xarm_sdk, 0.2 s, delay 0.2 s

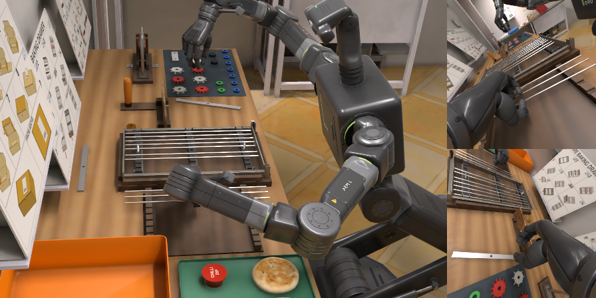R 473 -332 971, 0 0 -100, 63 77 0, 22, tips 15 28 124, 24 65 125, 6 65 125, -10 40 66, -21 40 59. L 521 214 854, -17 -26 -95, -1 97 -26, 4, tips 18 -33 106, 18 -61 108, 7 -43 74, -10 -40 66, -21 -39 59. Base. Camera 639 1454 1803, -12 -83 -54, -99 11 5
right.set_servo_cartesian([473.4, -331.8, 971.2, 179.9, -0.1, 140.7])
right.set_gripper_position(193)
right.move_thumb(15.0, 28.4, 123.9)
right.move_index(24.2, 65.1, 125.1)
right.move_middle(6.2, 65.3, 125.0)
right.move_ring(-9.9, 40.5, 65.9)
right.move_little(-21.1, 39.5, 59.4)
left.set_servo_cartesian([521.1, 213.8, 854.2, -164.6, -9.4, 177.9])
left.set_gripper_position(36)
left.move_thumb(17.7, -33.1, 105.9)
left.move_index(18.4, -60.8, 107.8)
left.move_middle(6.7, -43.5, 73.9)
left.move_ring(-10.1, -40.5, 65.9)
left.move_little(-21.2, -39.4, 59.3)
base.move(0.0, 0.0, 0.0)

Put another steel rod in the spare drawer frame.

right.set_servo_cartesian([473.3, -331.8, 971.3, 179.9, -0.1, 140.7])
right.set_gripper_position(197)
right.move_thumb(14.8, 28.4, 123.9)
right.move_middle(6.2, 65.3, 124.9)
right.move_ring(-10.0, 40.6, 65.2)
right.move_little(-21.6, 39.4, 58.9)
left.set_servo_cartesian([517.2, 208.7, 835.9, -165.0, -9.1, 178.0])
left.set_gripper_position(32)
left.move_thumb(17.8, -32.6, 106.0)
left.move_index(18.4, -60.8, 107.7)
left.move_middle(6.7, -43.5, 74.0)
left.move_ring(-10.3, -40.2, 65.7)
left.move_little(-20.9, -39.4, 59.5)
base.move(0.0, -0.1, 0.0)
